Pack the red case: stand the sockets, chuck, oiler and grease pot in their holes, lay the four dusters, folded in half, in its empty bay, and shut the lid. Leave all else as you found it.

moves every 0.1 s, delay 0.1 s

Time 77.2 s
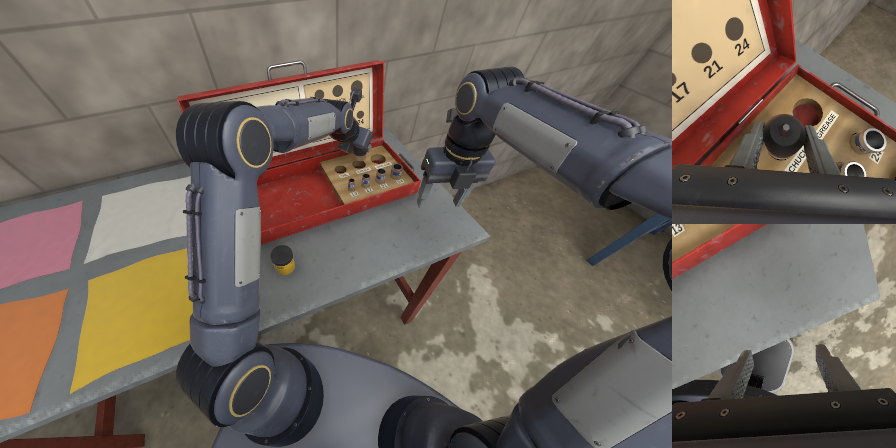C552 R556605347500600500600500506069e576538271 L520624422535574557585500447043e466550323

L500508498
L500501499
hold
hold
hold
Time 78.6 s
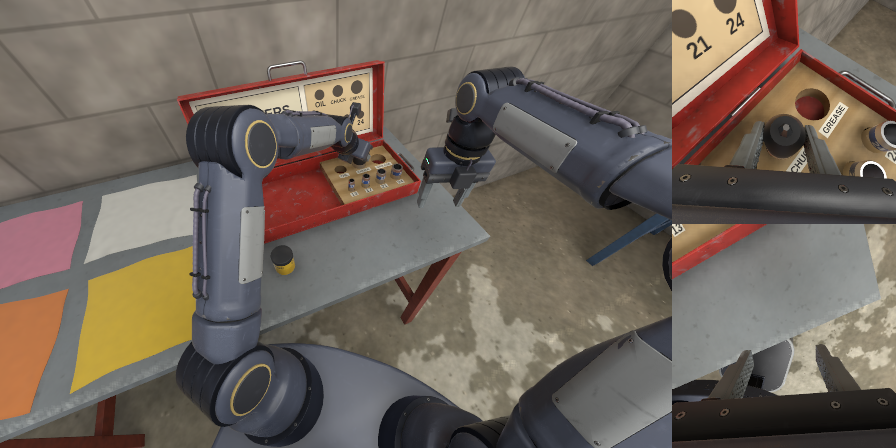C552 R556605347500600500600500506069e576538271 L520632422535574557585500447043e467553326

L500503499
L500503498
L500502499
L499502499
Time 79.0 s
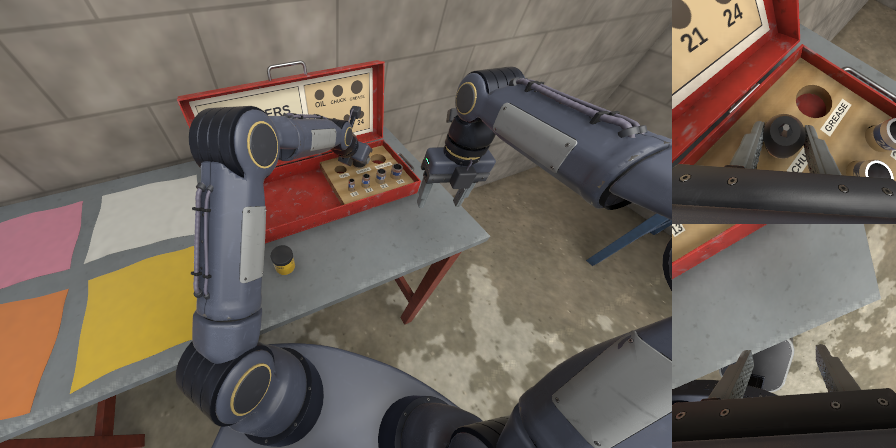C552 R556605347500600500600500506069e576538271 L520634422535574557585500448043e467554327

L500502499
L500503499
L500503499
L500503498
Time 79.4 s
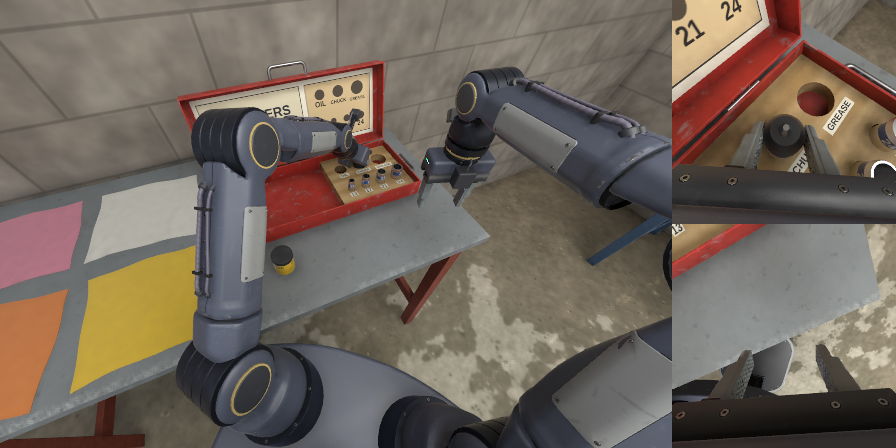C552 R556605347500600500600500506069e576538271 L520636423535574557585500448043e467554328

L500502498
hold
hold
L500498499500500500500
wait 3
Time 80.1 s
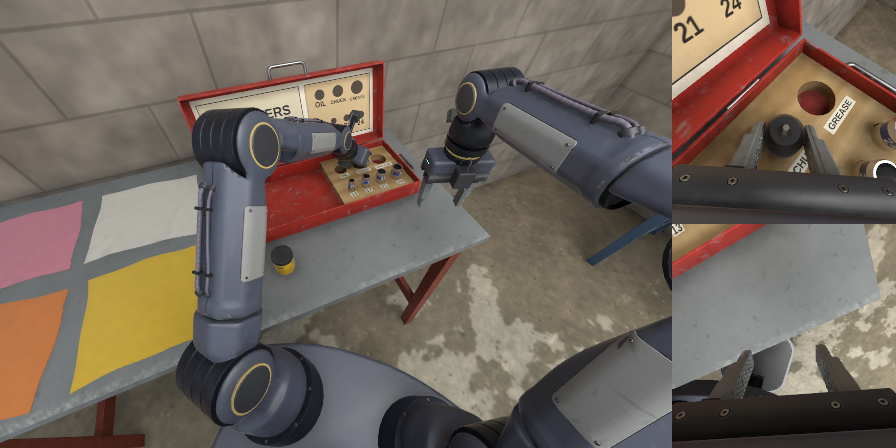C552 R556605347500600500600500506069e576538271 L520636422535574557585500448043e467555328

hold
hold
hold
hold
L500499499500500500513
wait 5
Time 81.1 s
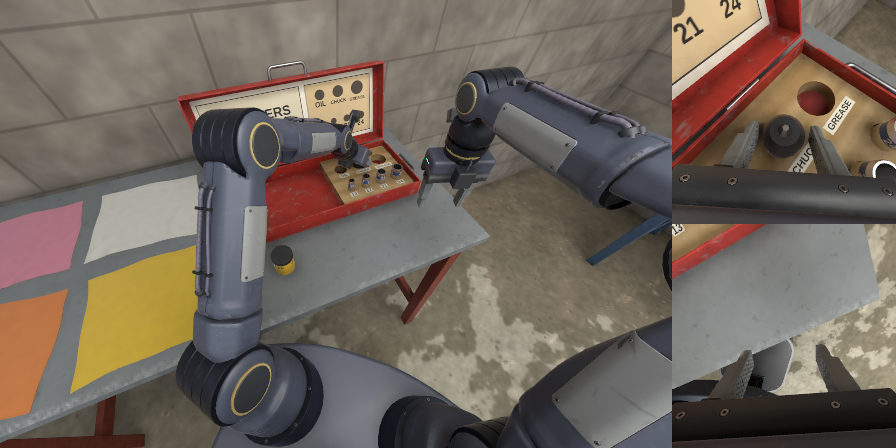C552 R556605347500600500600500506069e576538271 L520636423535574557585500448056e467555328

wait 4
L499499499
hold
hold
L499498498
L497493494
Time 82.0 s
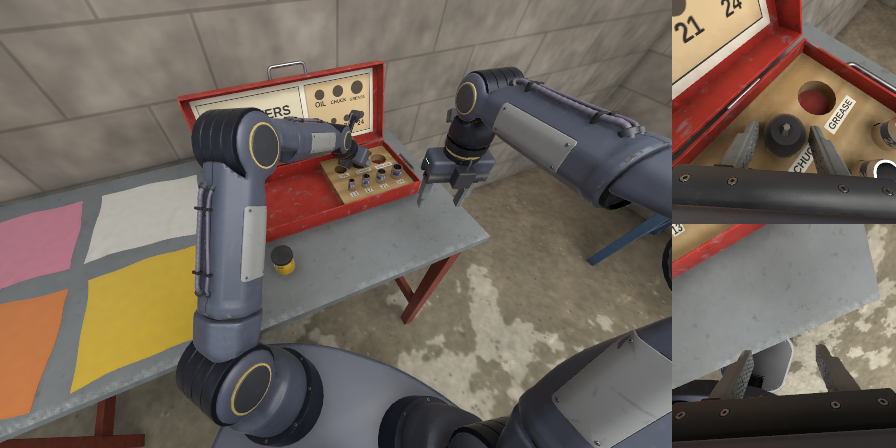C552 R556605347500600500600500506069e576538271 L520636423535574557585500448056e467555328

L494485489
L489474483
L485467478499501500500
L480469474498503502500
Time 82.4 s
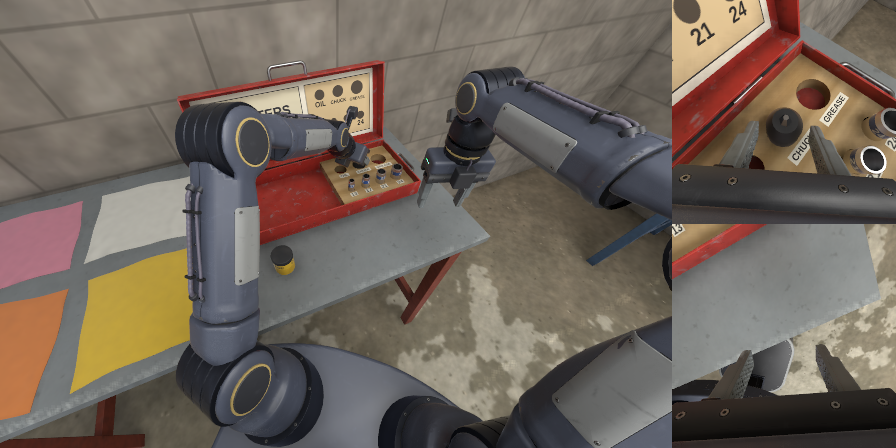C552 R556605347500600500600500506069e576538271 L517630418535574557585500448056e464550323

L475476472496505505500
L471484470494507507500
L469490470493508508500
L466492469493508509500
